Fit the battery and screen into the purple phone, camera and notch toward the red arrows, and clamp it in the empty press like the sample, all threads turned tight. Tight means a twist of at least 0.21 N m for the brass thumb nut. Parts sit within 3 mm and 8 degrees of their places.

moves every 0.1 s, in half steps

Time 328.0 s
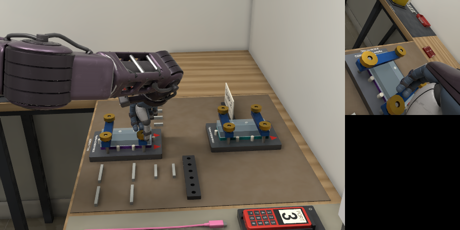C529 R479618444500600499457501590036t513515605i520563605m505563605r492533556l482533550e452554376

R498504499
hold
Rt500506500i500495500m500495500
hold
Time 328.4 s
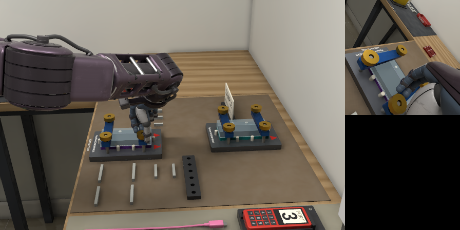C529 R479619444501600499457501590034t513516605i520562605m505562605r492533556l482533550e452554376

Rt500506500i500495500m500495500
Rt500506500i500495500m500495500
Rt500505500i500495500m500495500
Rt500501500i500495500m500499500
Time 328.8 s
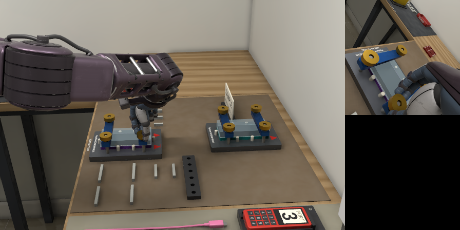C529 R479619444501600500457501590022t513522605i520556606m505557606r492533556l482533550e452554376

Rt501512496i499495498m500494497r500500499l500500499
Rt502524491i499490496m499489495r500500498l500500498
Rt504533485i498485494m499484493r500500497l501500498
Rt503531486l501500498
R498498504500520500500i498485495m500484493r500500498l501501498
